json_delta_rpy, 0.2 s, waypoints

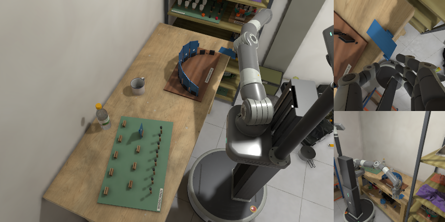R 64 -711 69, 29 13 -95, -88 -37 -31, 41, tips 0 -38 176, 30 26 178, 0 26 178, -30 26 178. Base. Camera 361 697 1338, 9 -55 -83, -99 -15 0

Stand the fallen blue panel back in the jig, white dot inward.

{"arm": {"position": {"x": -4.8, "y": 3.3, "z": -2.2}, "rotation": {"roll": 1.4, "pitch": -4.6, "yaw": -5.3}, "grip": 0.20, "thumb": {"thumb_x": 0.0, "thumb_y": 7.0, "thumb_z": -0.5}, "index": {"index_x": 0.0, "index_y": -1.3, "index_z": 0.0}, "middle": {"middle_x": 0.0, "middle_y": -2.2, "middle_z": -0.5}, "ring": {"ring_x": 0.0, "ring_y": -2.0, "ring_z": 0.0}}, "base": {"forward": 0.1, "left": 0.0, "turn_left": 0.0}}
